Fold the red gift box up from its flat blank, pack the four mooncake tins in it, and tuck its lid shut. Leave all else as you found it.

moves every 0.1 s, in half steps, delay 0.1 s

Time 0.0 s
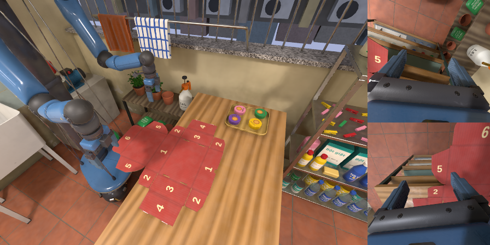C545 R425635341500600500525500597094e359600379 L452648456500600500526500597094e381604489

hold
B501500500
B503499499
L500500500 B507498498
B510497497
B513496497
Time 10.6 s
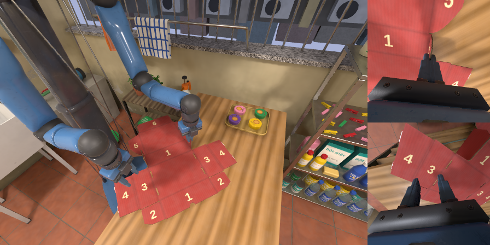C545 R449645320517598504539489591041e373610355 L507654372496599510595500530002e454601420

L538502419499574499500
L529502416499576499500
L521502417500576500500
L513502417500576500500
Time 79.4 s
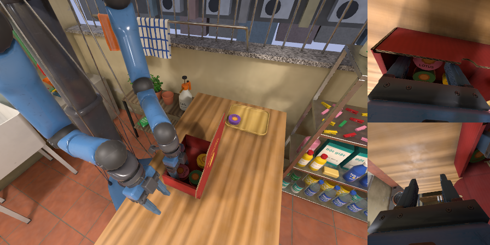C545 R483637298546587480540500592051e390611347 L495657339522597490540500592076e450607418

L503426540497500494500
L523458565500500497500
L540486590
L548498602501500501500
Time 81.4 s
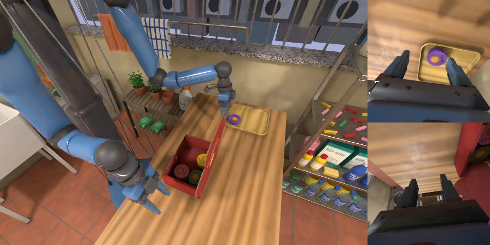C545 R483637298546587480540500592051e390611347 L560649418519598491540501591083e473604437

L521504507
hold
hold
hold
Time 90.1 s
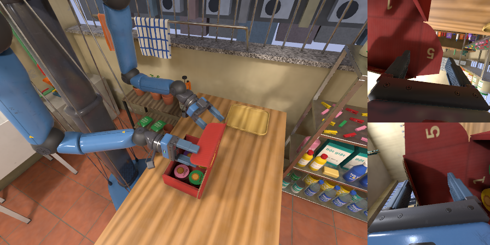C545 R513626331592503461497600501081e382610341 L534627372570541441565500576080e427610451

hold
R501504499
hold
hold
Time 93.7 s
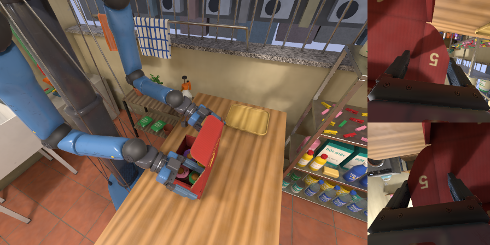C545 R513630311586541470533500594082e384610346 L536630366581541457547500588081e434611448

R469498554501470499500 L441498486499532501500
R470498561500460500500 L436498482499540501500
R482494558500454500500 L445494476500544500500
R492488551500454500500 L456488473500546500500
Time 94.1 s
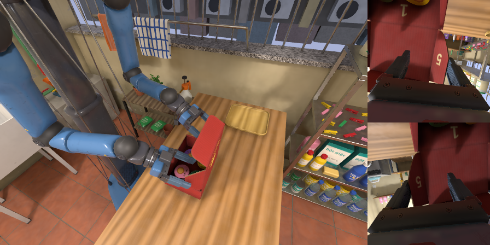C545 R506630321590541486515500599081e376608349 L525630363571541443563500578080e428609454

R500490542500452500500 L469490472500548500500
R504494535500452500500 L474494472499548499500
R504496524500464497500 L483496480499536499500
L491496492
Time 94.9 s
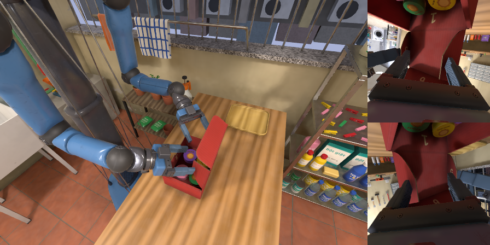C545 R505628332588541524474500596081e381609351 L516627357542541419589500546080e427610451

R453502439500486500514 L503500523500506500500
R443498424503484503500 L503500531500506500500
R450496425506488506500 L501500533500506500514
R470496434517500517500 L503500531500506500500
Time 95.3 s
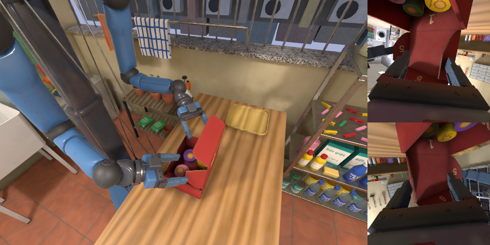C545 R498628321586541531466499594083e385610353 L517627361540541418590500543080e425609451

R490494442531512531500 L506500531500506500500
R503492452540520540500 L509500531500506500500
R510490459541522544500 L511500531500504500500
R511490463541522544500 L511500531500504500500
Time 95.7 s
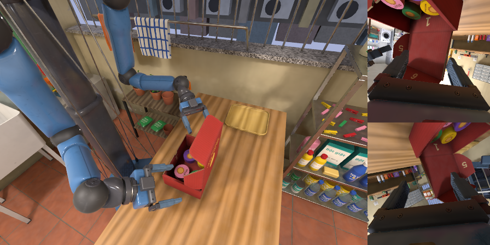C545 R494626307577552536478469592094e397611343 L518628369535541416592500539094e423609449

R510490465543522542500 L510500533500504500500
R511492469543522542500 L510498533500504500500
R514492477543522542500 L509496531500506500500
R518494487543522542500 L509494531500508500500
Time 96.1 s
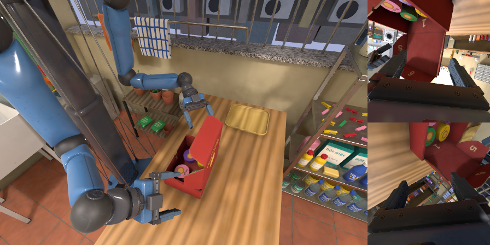C545 R497624300565563543508439579094e409609331 L520627376533540415593500536094e424609446

R521496496540522542500 L507490530503510500500
R525498506540520542500 L506488523503510500500
R528500514543522542500 L504488513503510500500
R530500518541522541500 L500492497501512501500
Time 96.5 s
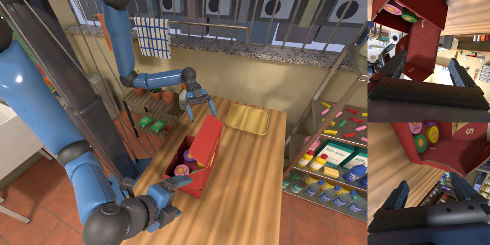C545 R502624300551567554541426553094e419606322 L521625382526542413596500529094e428610444

R531500520541522541500 L496494484501512501500
R531502523541522541500 L493498476504512501500
R531502523541522541500 L493498470503510500500
R521500516530516530500 L494500477501508501500
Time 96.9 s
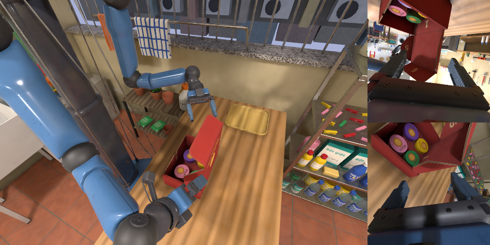C545 R509624305540563567571432520094e427601317 L521624378518544412598500520094e432611444

hold
hold
L499498501
hold
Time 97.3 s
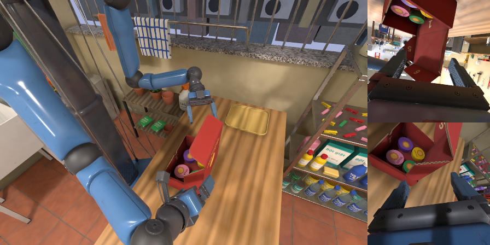C545 R511624306538560571578438511094e429601316 L520624376515544412598501518094e434611444

R500500500
R504500507 L499500493
R513500527 L489500475
R518500544 L479500456
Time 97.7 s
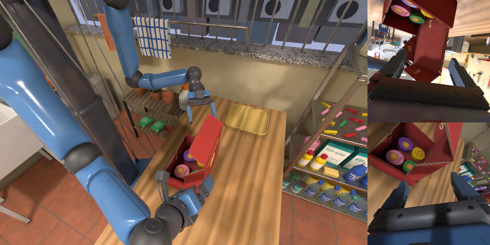C545 R512624308538560570578438511094e428601317 L520624375516544412598500518094e433611444

R520500554500500497500 L474500449
R514498551500500494500 L473500456
R499500538497498483500 L472504475
R485502527493496470500 L470512493
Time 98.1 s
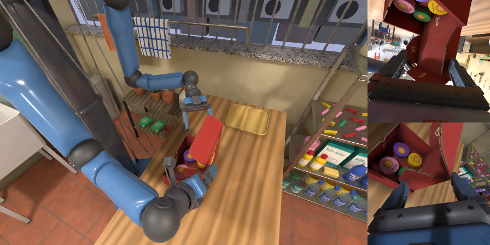C545 R515624318540559570575435512094e426604323 L515625365516544412598500518094e431610446

R468506521493492459500 L467518507
R460510520490488451500 L463524514
R458516520489484446500 L465530516
R456520518489482446500 L468534516
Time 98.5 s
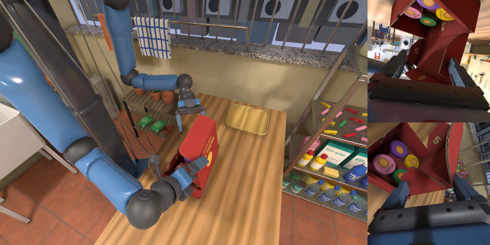C545 R509625322551550570554418520094e416608329 L508628366516544412598501518094e425610448

R460524517489480449500 L470536516
R465526513487480456500 L472534514
R467526510480486469500 L472528511497500506500
R467526507470496485500 L470522510496496516500
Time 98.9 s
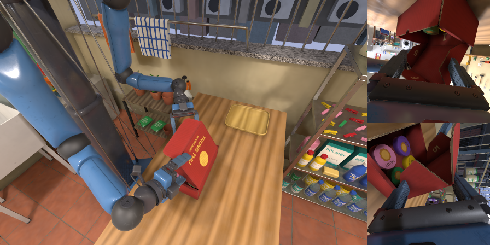C545 R500631326557536574513407535094e405610336 L501637370516544411598501518094e416608451

R465524504456512507500 L469514509496494527500
R463522500451524521500 L473508510493502533500
R466518497459522521500 L486506514493522533500
R475516497472516514500 L499506516494534528500
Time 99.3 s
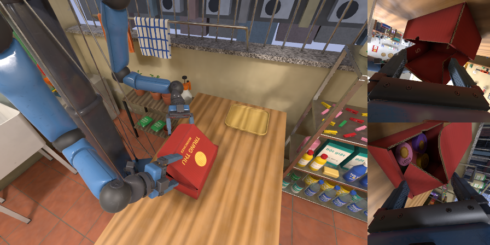C545 R492636326561560553523423560094e394611346 L495640372506542409596522517094e417608449

R490512496487508507500 L504502510496524516500
R500506497497502503500
hold
hold
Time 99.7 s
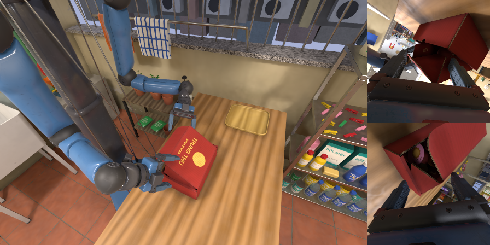C545 R490638326560567544530430565094e391611348 L495640374490539409595532503094e423609446

hold
L499500499
hold
hold
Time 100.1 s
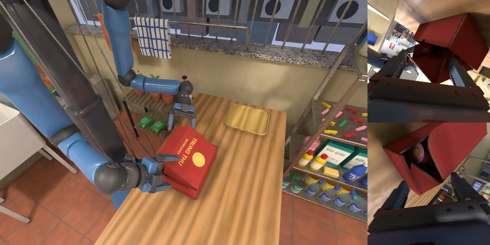C545 R490638326560567544530430565094e391611348 L495640374490539409595531503094e423609446

R494504503500504500500 L500508494499494516500
R489508506500508500500 L500516489494482528500
R490506504499506501500 L501516482497466514500
R496502501 L496518479504452499500
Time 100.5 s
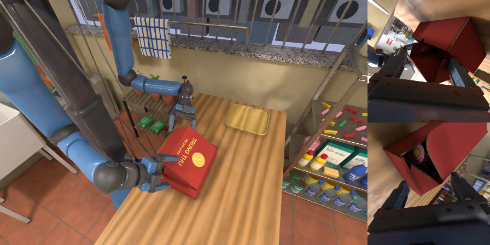C545 R489639326562567541533430564094e389610349 L496641373495536407590541511093e420609448

L496520479508450491500
R500502500500500500500 L497522486510462493500
L500522489511470494500
L500524489513472496500
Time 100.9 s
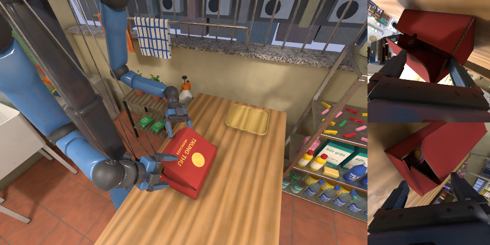C545 R488639327562567541533430564094e388610350 L497642369529538412586530541093e411605459

L501524490513472496500
L500524492511476497500
L500522494508480500500
L499520496506484503500
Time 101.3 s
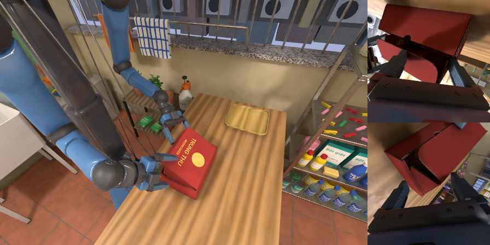C545 R488639327562567541533430564094e388610350 L497644366549540423578519559094e415604469

L499520496506486506500
L499518496507486504500
L499520496507484504500
L499518496506484503500
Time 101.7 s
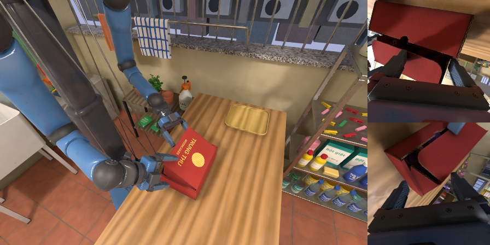C545 R488639327562567541533431564094e388610350 L498645365557541429573514567094e420604471

R499502499499500501500 L501518496506480503500
R497504500496502501500 L504516496503478503500
R492512503494504503500
R486518503492504506500
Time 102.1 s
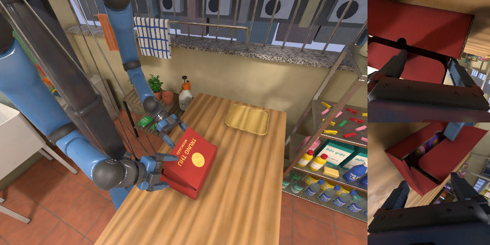C545 R488639327562568539534432565094e387610351 L499645364567541438564510576094e426605471

R484524504490504507500 L497512503500504508500
R483526506490504507500 L494510506500508508500
R486526506493504507500 L493502507503514506500
R487526504492502509500 L490492507504518501500
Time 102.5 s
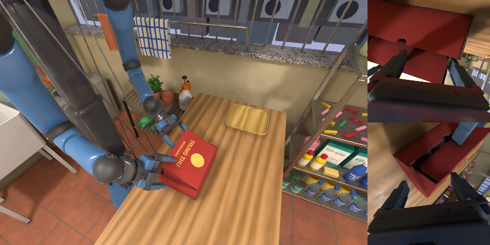C545 R485643327561572533539437567094e384609352 L498645364564542436567510574094e424605471

R484532504490502510500 L489480514507520499500
R483544506489504511500 L492466537514512503500
R482558507484504516500 L495462565523502506500
R489552503482504516500 L504472583527498507500
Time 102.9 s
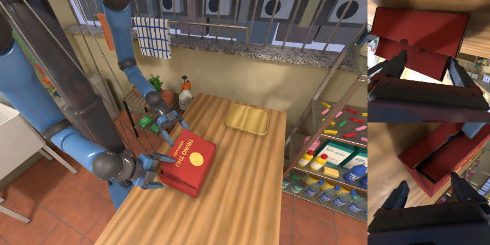C545 R483646328560575528543440567094e380609354 L496642368555547431575509566094e417603472

R494530500483504511500 L517484582525496508500
R497526500490504507500 L530494569524496510500
R499522499 L534500554521498510500
R499514499 L524500530514498506500
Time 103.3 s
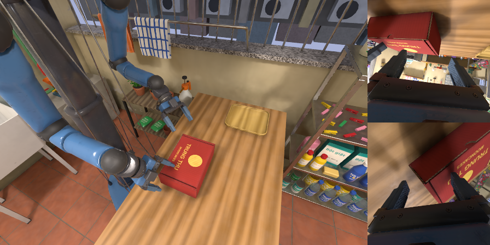C545 R481655329555582519550451571094e378608353 L499638386552564443573502568094e405601467

L510500510
R499508499
L501500501500500500500
L500500500
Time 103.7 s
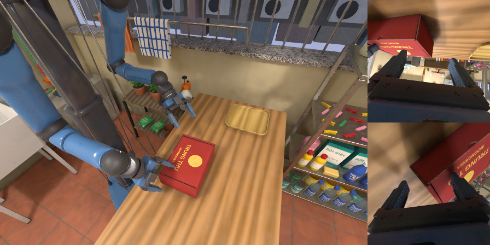C545 R481655329555581519549450571094e378608353 L501638389551567446573500569094e405601466

hold
hold
hold
L503502497
hold
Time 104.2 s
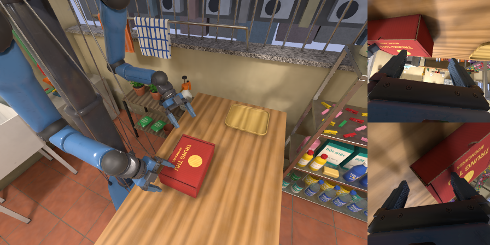C545 R481655329555581519549450571094e378608353 L501638389551567446573500568094e405601465

hold
R499504499494500503500
R499488496484500501500
R497468492476498499500
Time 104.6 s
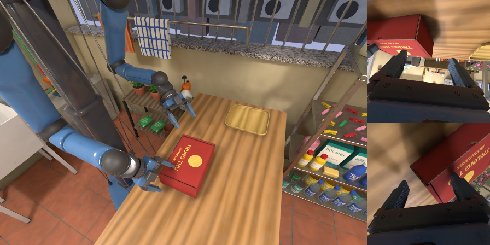C545 R481655328555582516549453573094e376608353 L502638389551567446573500568094e406601465

R493456476472496497500
R487456456473496499500
R481458439473496499500
R479458431472498497500 L501500501
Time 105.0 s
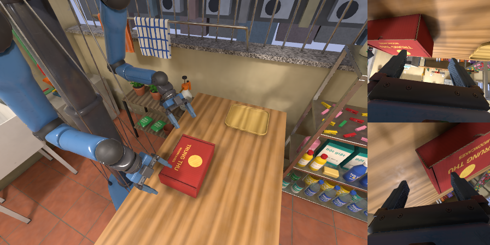C545 R479646321556583502547466582094e374607354 L502638389551567446573500568094e406601465

R477458427472498497500
R480460429475498497500
R487474456484498499500
hold
